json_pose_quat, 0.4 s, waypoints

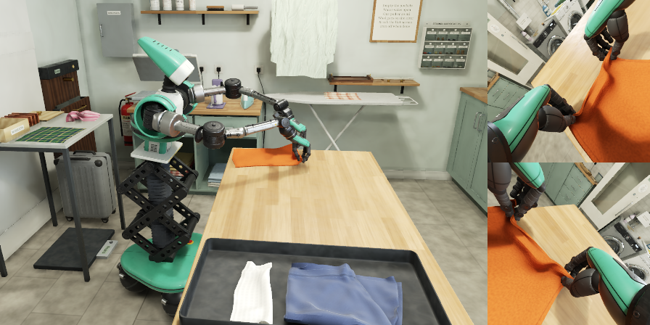R 712 -73 180, 1 -1 -100, 93 37 1, 0, tips 19 42 123, 23 58 126, 4 55 125, -13 52 122, -28 52 110. L 697 106 190, 1 0 -100, -92 38 -1, 0, tips 15 -41 125, 21 -51 126, 4 -51 125, -13 -47 122, -28 -49 109. Base. Camera 672 -1921 879, -12 92 -37, 99 13 0
{"right": {"position": [0.712, -0.073, 0.180], "rotation": [0.006, 0.563, 0.826, 0.001], "gripper": 0.000, "thumb": [0.019, 0.042, 0.123], "index": [0.023, 0.058, 0.126], "middle": [0.004, 0.055, 0.125], "ring": [-0.013, 0.052, 0.122], "little": [-0.028, 0.052, 0.110]}, "left": {"position": [0.697, 0.106, 0.190], "rotation": [0.007, -0.557, 0.831, -0.004], "gripper": 0.000, "thumb": [0.015, -0.041, 0.125], "index": [0.021, -0.051, 0.126], "middle": [0.004, -0.051, 0.125], "ring": [-0.013, -0.047, 0.122], "little": [-0.028, -0.049, 0.109]}, "base": [0.000, 0.000, 0.000]}

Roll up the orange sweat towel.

{"right": {"position": [0.714, -0.080, 0.188], "rotation": [0.038, 0.568, 0.821, 0.043], "thumb": [0.019, 0.068, 0.110], "index": [0.020, 0.037, 0.117], "middle": [0.005, 0.047, 0.121], "ring": [-0.013, 0.049, 0.121], "little": [-0.028, 0.051, 0.110]}, "left": {"position": [0.698, 0.109, 0.210], "rotation": [0.036, -0.565, 0.823, -0.047], "thumb": [0.019, -0.074, 0.107], "index": [0.019, -0.031, 0.117], "middle": [0.005, -0.042, 0.121], "ring": [-0.013, -0.047, 0.121]}}
